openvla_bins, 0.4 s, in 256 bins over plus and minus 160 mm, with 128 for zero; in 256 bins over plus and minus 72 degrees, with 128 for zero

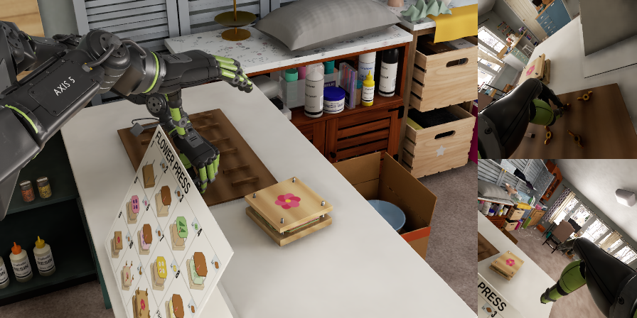R -46 -84 974, 37 61 70, 71 -67 22, 96, tips 15 -12 123, 21 106 124, 4 107 125, -13 107 122, -28 105 102. L -91 68 1464, 11 87 47, -71 -26 65, 0, tips 15 -41 123, 19 -53 125, 6 -44 69, -10 -40 61, -21 -40 55. Base. Camera 870, -4 -84 -54

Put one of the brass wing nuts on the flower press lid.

128 128 128 128 128 128 255 128 128 128 128 128 128 128 128 128 128 128 128 128 128 128 137 96 103 128 125 126 0 128 128 128 128 128 128 128 128 125 128 128 126 128 128 126 128 128 128
